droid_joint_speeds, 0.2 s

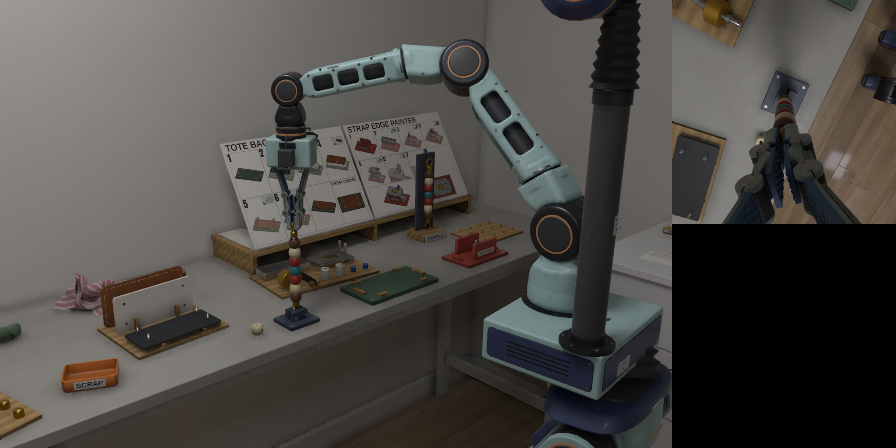R joints 3 36 40 74 -23 78 -86, 557 198 238, 0 0 -100, -85 -52 0, 3. Torso joints 330. Base. Camera -505 1171 677, 66 -69 -30, -72 -69 -1

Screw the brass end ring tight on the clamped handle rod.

[-0.23, -0.11, -0.44, 0.02, 0.30, -0.09, 1.90, 1.00, 0.000, 0.000, 0.000, 0.00]
